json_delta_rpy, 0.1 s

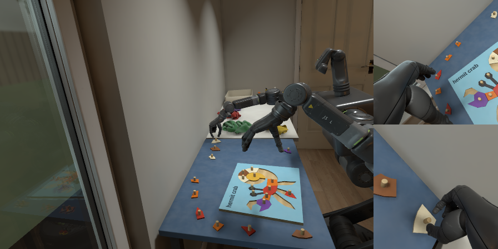R 719 -298 46, 0 0 -100, 97 26 0, 12, tips 15 28 124, 15 66 126, 6 44 74, -10 40 66, -22 39 60. L 420 419 283, 0 0 -100, -98 19 0, 96, tips 15 12 123, 21 -106 124, 4 -106 125, -13 -107 122, -28 -104 102. Base. Camera 441 1207 639, 29 -91 -30, -96 -27 -11

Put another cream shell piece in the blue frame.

{"right": {"position": {"x": 0.0, "y": 0.2, "z": -2.1}}}
